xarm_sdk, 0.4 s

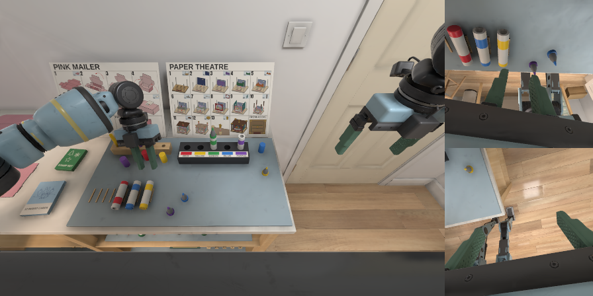R 390 -313 1096, 1 0 -100, 0 -100 0, 110. L 459 229 932, -45 -11 -88, -7 -98 16, 33. Base. Head 0 50. Camera 140 0 1395, 64 0 -77, 0 -100 0
right.set_servo_cartesian([389.7, -312.8, 1095.9, -179.7, -0.3, 0.0])
right.set_gripper_position(850)
left.set_servo_cartesian([458.6, 229.2, 932.3, 169.5, 26.0, -8.9])
left.set_gripper_position(253)
base.move(0.0, 0.0, 0.0)
head.move(0.0, 50.1)

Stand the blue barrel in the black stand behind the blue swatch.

right.set_servo_cartesian([389.6, -313.2, 1096.0, -179.7, -0.4, 0.0])
left.set_servo_cartesian([435.7, 289.6, 905.4, 177.9, 41.4, -1.8])
base.move(-0.1, 0.0, 0.0)
